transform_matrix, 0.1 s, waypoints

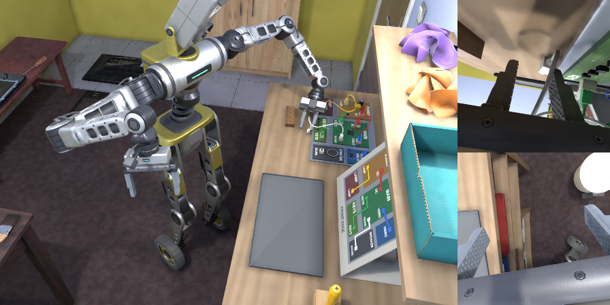R 397 -433 341, 27 -16 -95, -73 -68 -9, 110. L 353 390 25, 29 -75 -60, 93 37 0, 36. Base. Camera 1020 -787 1167, -49 51 -70, 72 69 0
right matrix: 0.630 -0.730 0.266 0.397 -0.717 -0.678 -0.160 -0.433 0.298 -0.090 -0.950 0.341; gripper: 0.110
left matrix: -0.219 0.931 0.294 0.353 0.557 0.366 -0.745 0.390 -0.801 0.001 -0.599 0.025; gripper: 0.036
base: 0.000 0.000 0.000

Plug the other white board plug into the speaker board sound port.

right matrix: 0.634 -0.729 0.258 0.398 -0.717 -0.680 -0.158 -0.432 0.290 -0.085 -0.953 0.341
left matrix: -0.218 0.931 0.293 0.348 0.557 0.365 -0.746 0.389 -0.801 0.000 -0.599 0.025
